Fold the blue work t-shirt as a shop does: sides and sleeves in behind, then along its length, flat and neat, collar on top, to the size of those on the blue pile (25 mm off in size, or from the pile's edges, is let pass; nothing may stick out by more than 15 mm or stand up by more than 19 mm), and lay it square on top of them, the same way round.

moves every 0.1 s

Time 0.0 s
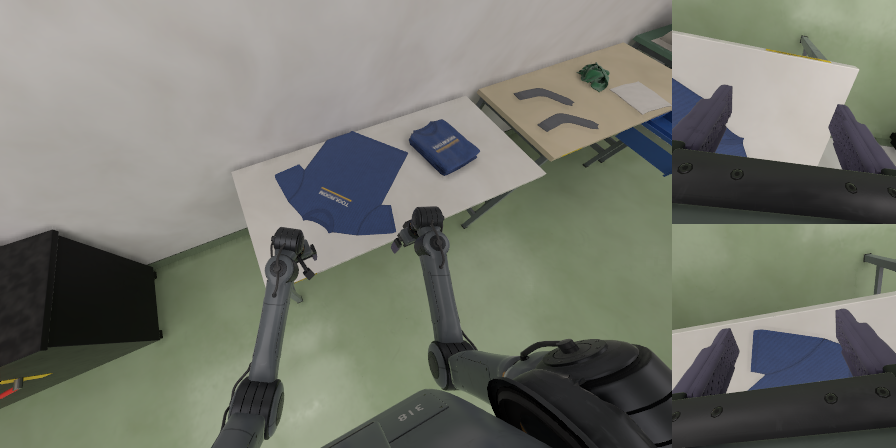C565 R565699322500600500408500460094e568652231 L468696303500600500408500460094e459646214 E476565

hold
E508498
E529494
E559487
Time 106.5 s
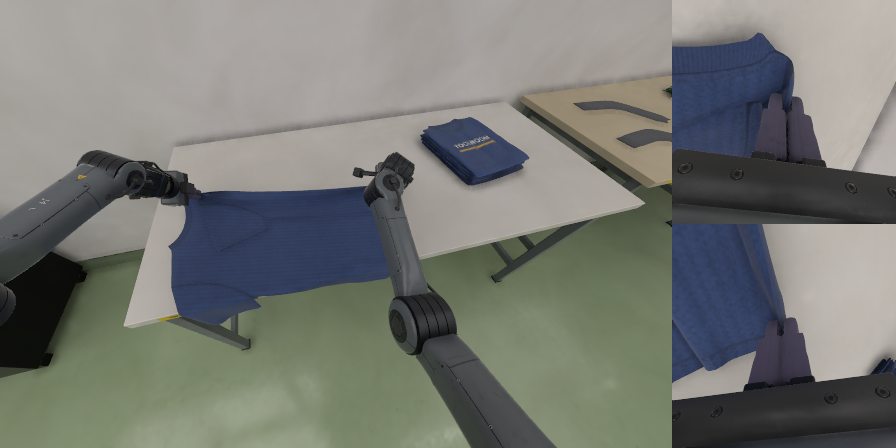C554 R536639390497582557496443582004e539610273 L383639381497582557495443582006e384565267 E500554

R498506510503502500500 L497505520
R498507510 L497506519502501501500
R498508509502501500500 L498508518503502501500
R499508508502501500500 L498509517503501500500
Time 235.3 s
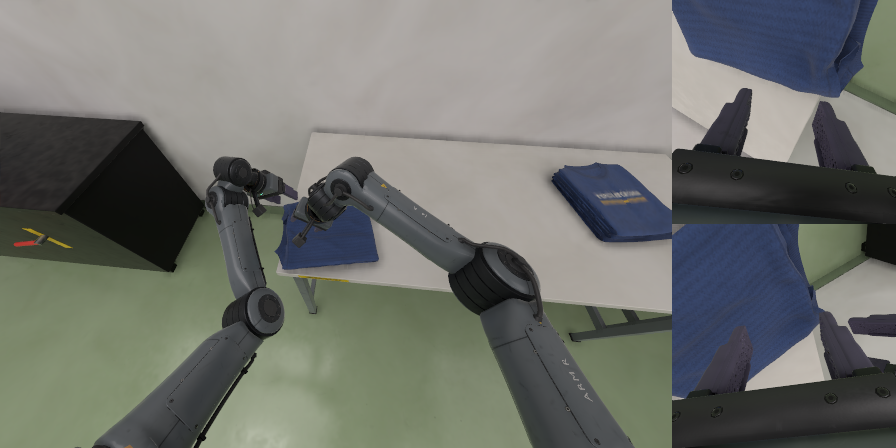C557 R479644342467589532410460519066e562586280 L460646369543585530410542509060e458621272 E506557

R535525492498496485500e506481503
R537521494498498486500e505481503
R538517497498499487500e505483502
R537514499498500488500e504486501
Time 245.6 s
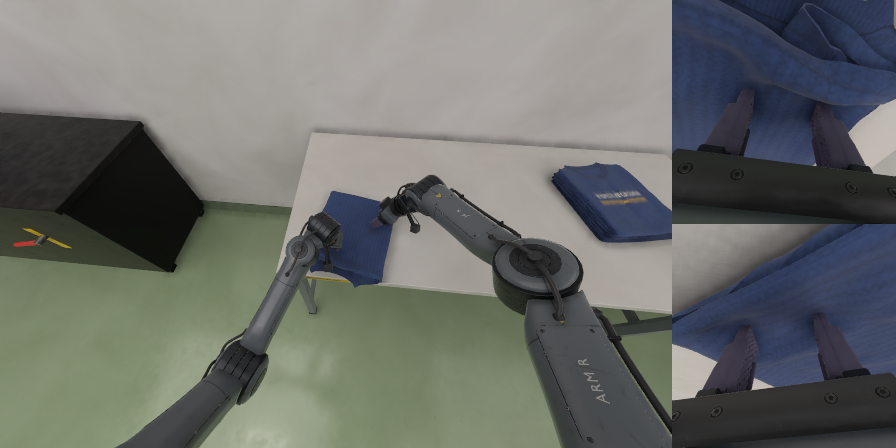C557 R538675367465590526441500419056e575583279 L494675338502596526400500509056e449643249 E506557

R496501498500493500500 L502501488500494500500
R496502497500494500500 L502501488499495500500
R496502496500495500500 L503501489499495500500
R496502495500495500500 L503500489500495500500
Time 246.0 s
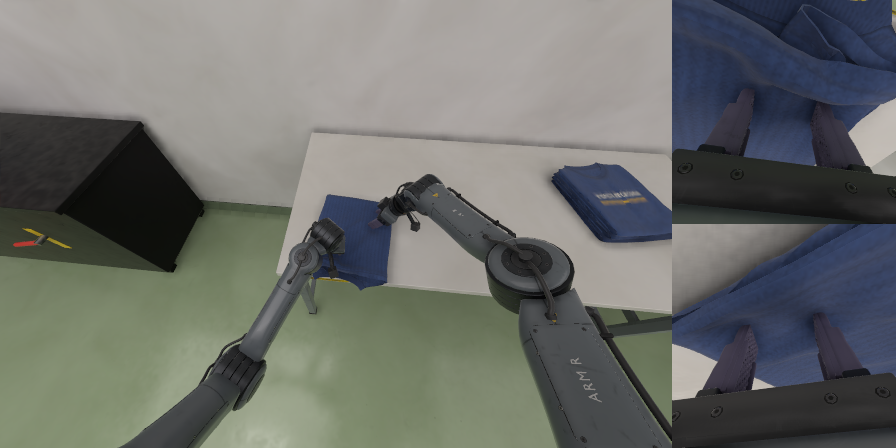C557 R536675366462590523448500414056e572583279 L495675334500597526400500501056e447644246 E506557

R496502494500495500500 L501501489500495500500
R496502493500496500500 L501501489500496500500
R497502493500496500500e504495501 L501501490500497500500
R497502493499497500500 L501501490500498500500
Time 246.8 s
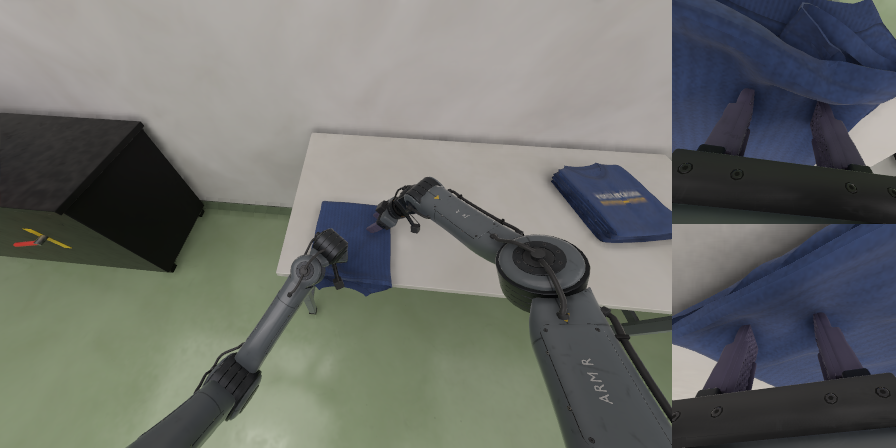C557 R534675362460590520456500410055e575580279 L496676326498596526400500493056e445647242 E506557

hold
hold
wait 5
R497502498 L497500498
R494502497 L495500498
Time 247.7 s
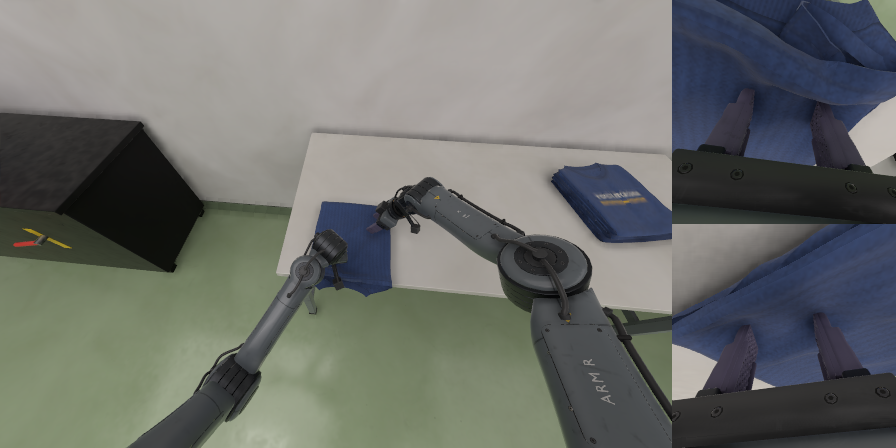C557 R534675362460590520456500410055e576580279 L495676326499597526400500493056e444647242 E506557

R492502496 L493501497
R490502496 L491501497
R489502497 L490501497
R488502497 L489501498
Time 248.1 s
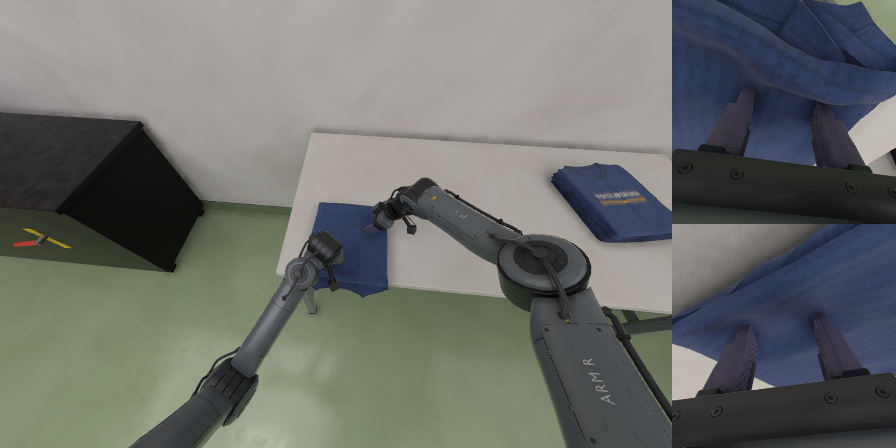C557 R531675361460590520456500410056e575580279 L492676325499597526400500493056e443648240 E506557

R488502496 L489501497
R488502496 L488501496
R487502496 L488501496
R486502496 L488500497
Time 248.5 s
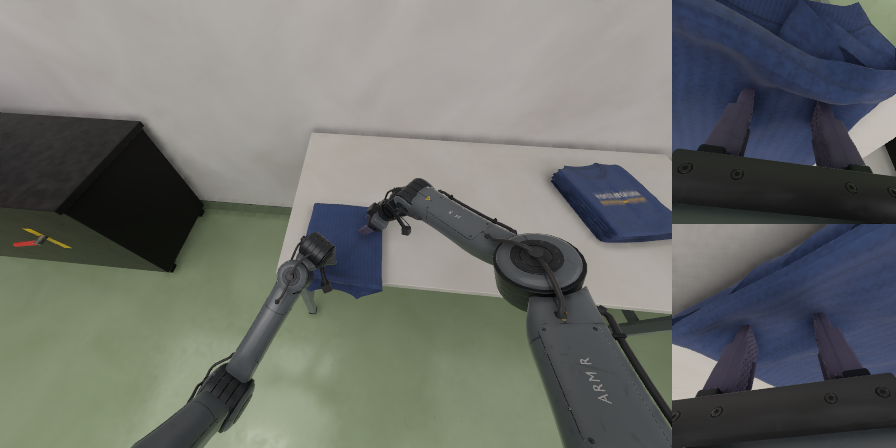C557 R526675360461590520456500410056e574580279 L487676324499596526400501493056e441649237 E506557

R486502496 L488501497
R487502496 L488501497
R487502496 L488501497
R487502496 L488501497
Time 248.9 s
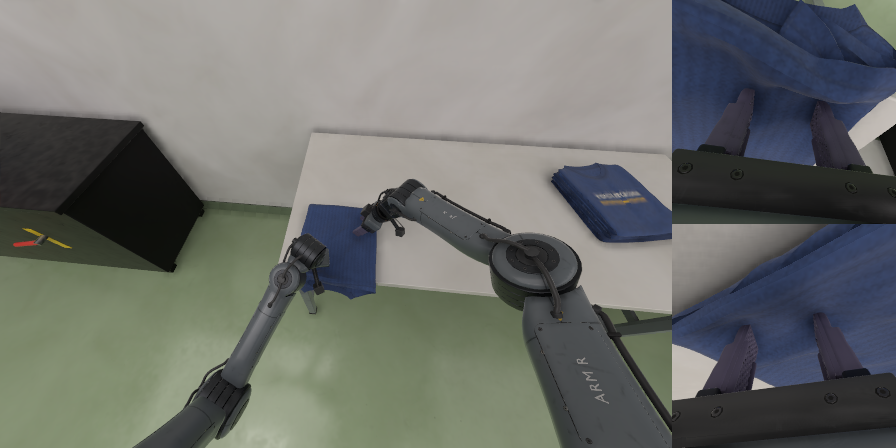C557 R521675359461590520456500410056e572580279 L482676323499597526400501493056e439650234 E506557

R487502496 L488501497
R488502496 L489501497
R489502496 L491500497
R490502496 L491500497
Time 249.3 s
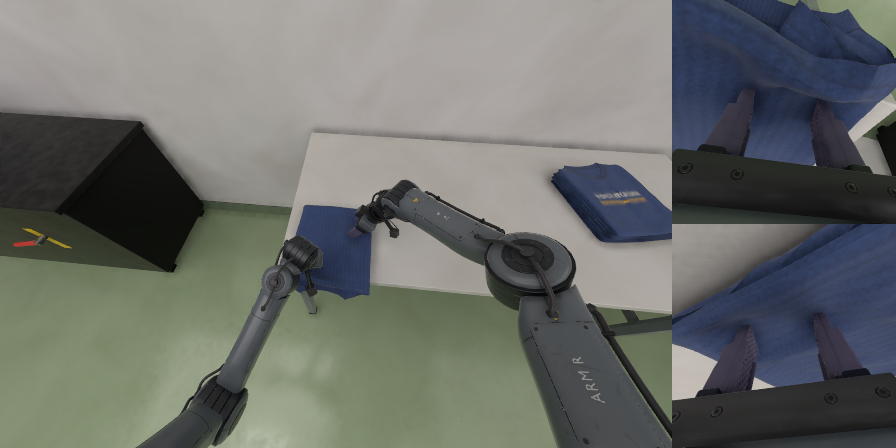C557 R516675358461590520456500410056e570580280 L478676322499597526400500493056e438651232 E506557

R491502497 L492501497
R492502497 L494501498
hold
hold
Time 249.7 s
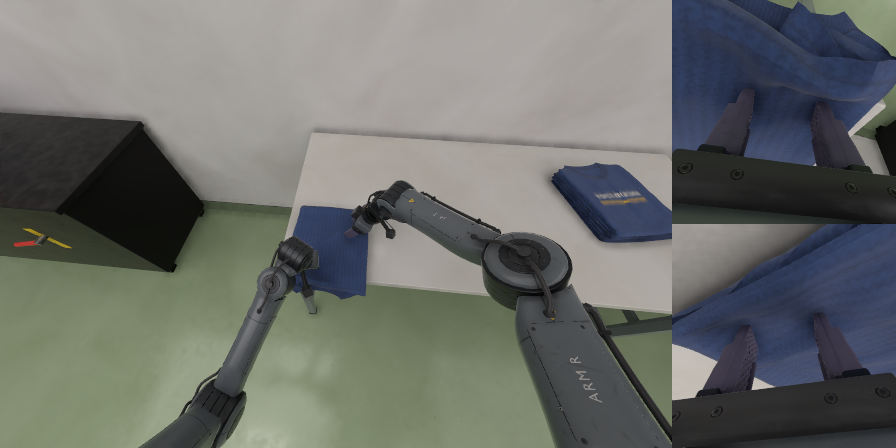C557 R514675357460590520456500410055e569580280 L475676321498597526400500493056e437651230 E506557

hold
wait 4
R499500499 L499498499
R499498499 L499496499
R499497499 L499495500
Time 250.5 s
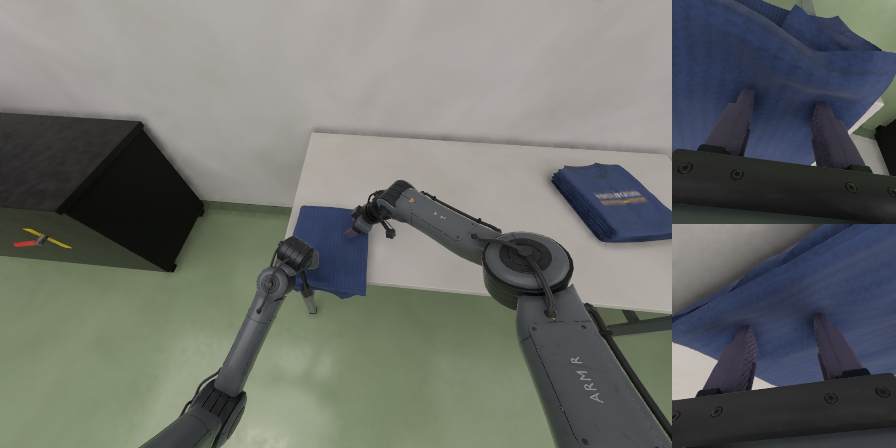C557 R514674357460590520456500410055e570580280 L475675321498597526400500493056e438651230 E506557

R499495499 L500494500
R500493500 L500493500
R500492501 L500492500
R500490500501499499500 L500492501
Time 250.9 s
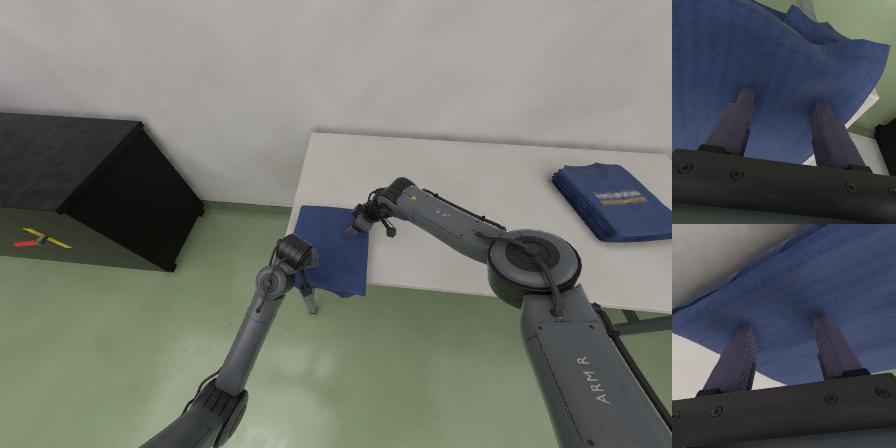C557 R514672357460590520456500410056e571578280 L475672321498597526400500493056e438651231 E506557

R501489500501499498503e502487501 L500492501501500501500
R504488499502498497500 L500492500502500501500
R506486499503496496506 L500492499503500500500
R511484498504496495500 L500492499504500500500
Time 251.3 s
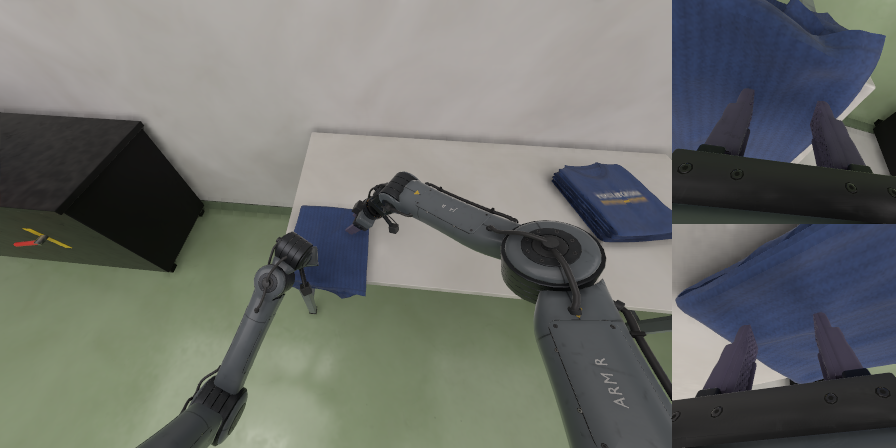C557 R515666357464591521459505409059e573572280 L475668321498596529400500493056e438651232 E506557

R515482498504496494504 L500491500504500500503
R519479497504496494500 L499491500504500500500
R522478497504496495503 L499491500505500500500
R526477496504495495500 L499491500505500501500
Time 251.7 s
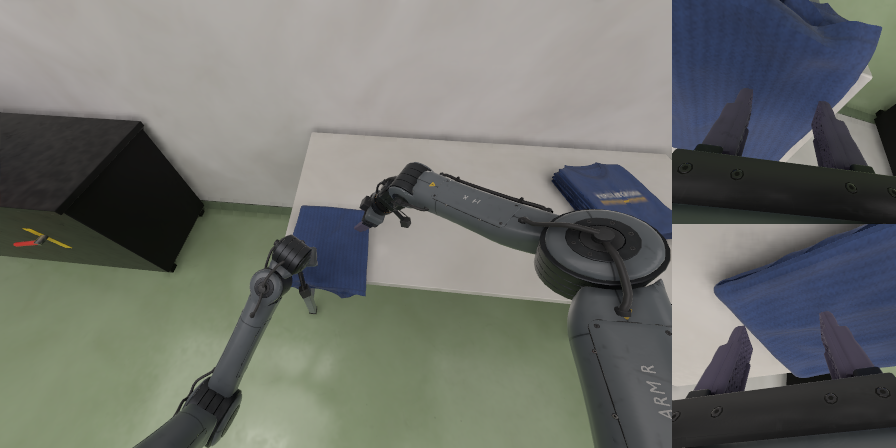C557 R522658356469592525465513407066e580563278 L475664321498594534400500493058e434651231 E506557

R528477496504495494500 L499491500504500501500
R529476496504495494500e519475490 L499490501504500500500
R529476495504495494504e518474489 L498490500505500500500
R530477495504495492500 L498491500505500500500e493499499
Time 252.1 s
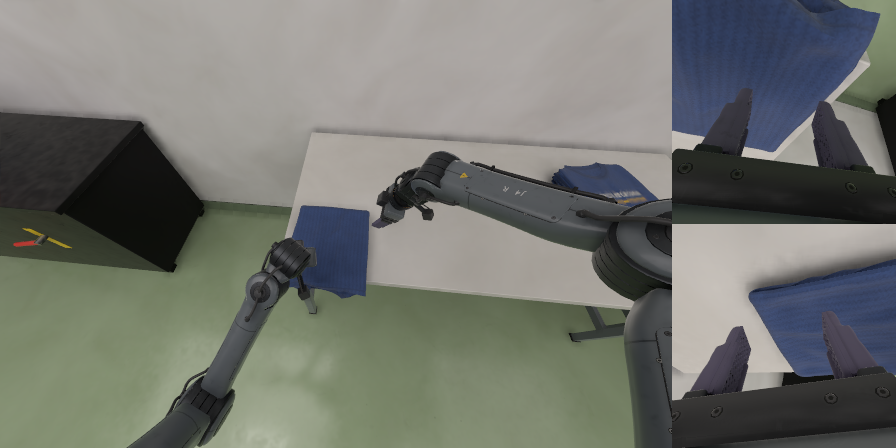C557 R534648354476593529474522406070e589552274 L474660321497591541400500493059e430651232 E506557

R530478495503494490500 L498491500505500500500
R530478495501492489500e509484491 L497491500504500500500
R530478495501491487500e507486492 L497490500504500501500
R532479494501491486500e507488493 L497490500505500501500
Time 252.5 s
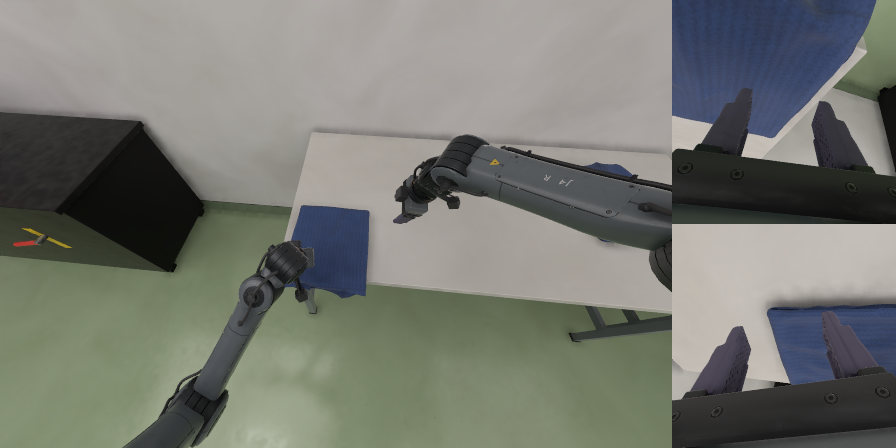C557 R549637351489594531490530405070e594544270 L473655321497588548400500493059e427650232 E506557

R533479493500490485503e506486492 L497490500505500500503
R534479492500490485500 L496491500505500500500
R535479492500491486504 L497492500505500500500
R536479491500491486500e510488489 L497491500505500501500
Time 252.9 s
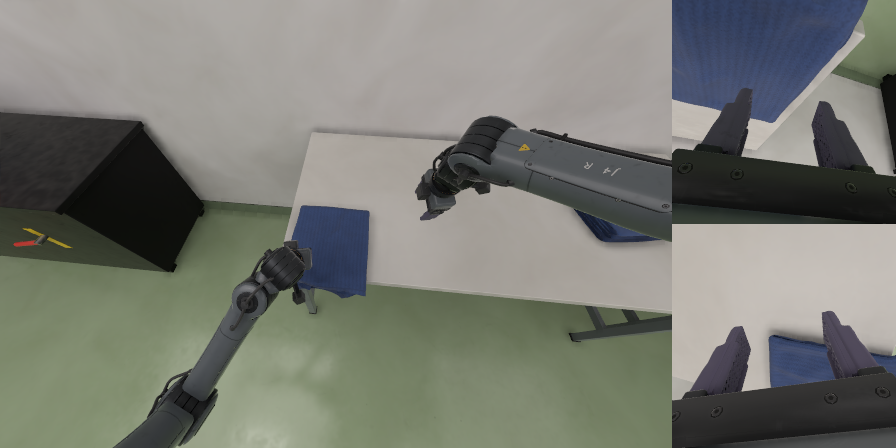C557 R564627348505595531511530405074e596537265 L472651321496584555400500493060e421649232 E506557

R537480490500491486500e512490488 L496491500504500501500
R537481490501491486500 L496492500504500500500
R538481490501492486500 L496493500504500500500
R537481490500492487500e513490485 L496492500505500500500
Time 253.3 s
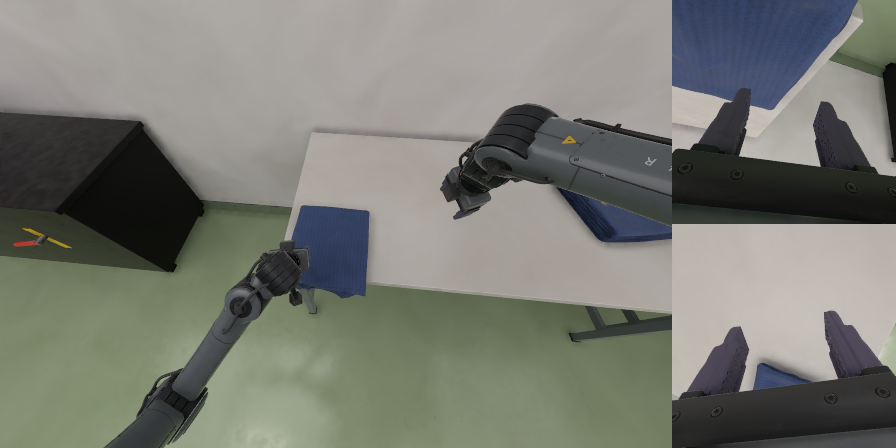C557 R581619343520592534530527409074e602532259 L470648321496580560400500493062e416648233 E506557

R537481490500491487503 L496492500505500500500
R538482490500492487500 L496493500504500501503
R538483489501492488500e519499483 L496493500504500501500
R537484489501492488500e521501481 L496493500504500500500
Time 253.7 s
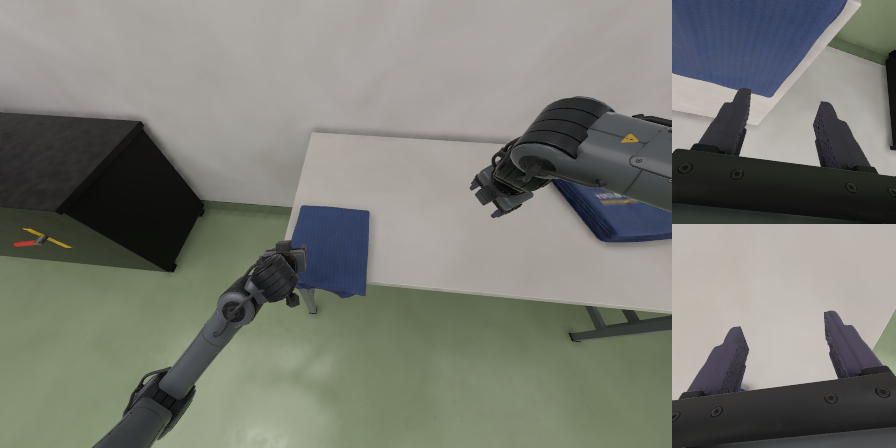C557 R597611339533587538546520414074e609530251 L468644321495575566400500493062e410646235 E506557

R537484489500493488504 L496494500504500500500
R536485490500493489500 L496495500503500500500
R535486490501493490500 L495494500503500500500
R534487490501494490500 L496495500503500500500
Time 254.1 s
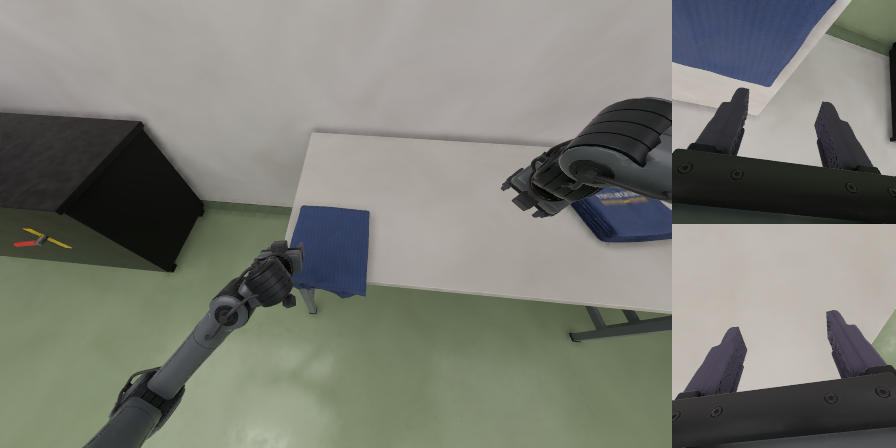C557 R614604334542580543559512420078e617529242 L466642321495572569400500493065e405644235 E506557

R532488490500495491500 L497495500503500500500
R529489492500494492500e516506481 L496495500503500501500
R528489492500495492500e517510482 L496496500503500501500
R526490492501496492500e515508482 L497497500503500500500
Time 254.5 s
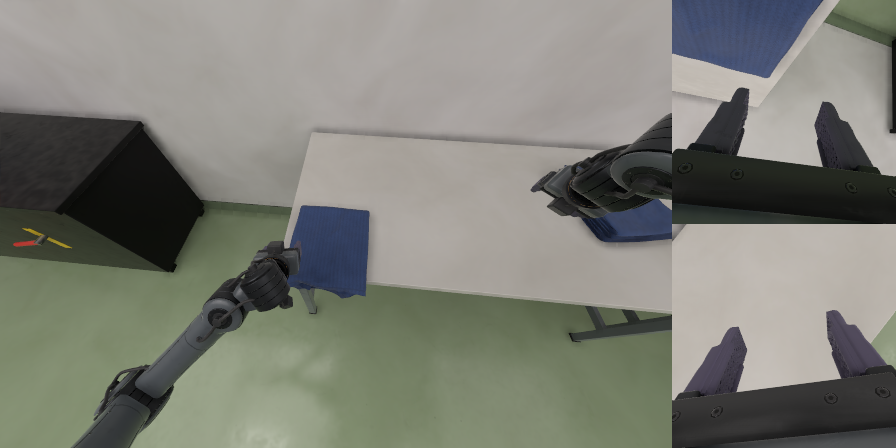C557 R627599330548574547566504425078e624531234 L464639321494568573400500493065e400641237 E506557

R522491493501496493500 L498497500502500500500
R514496496 L499498500501500500500
R505499499500499499500
hold
